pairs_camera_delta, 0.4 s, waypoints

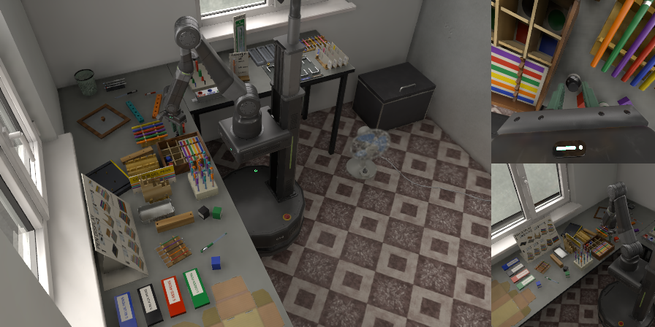R -340 -162 2188, 2 69 72, -78 -44 44, 33. Base. Camera 1514, -2 -69 -72

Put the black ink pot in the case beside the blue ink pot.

position x=+0 y=+2 z=+2 grip=-7 | base forward=+0 left=-1 turn_left=+0.0
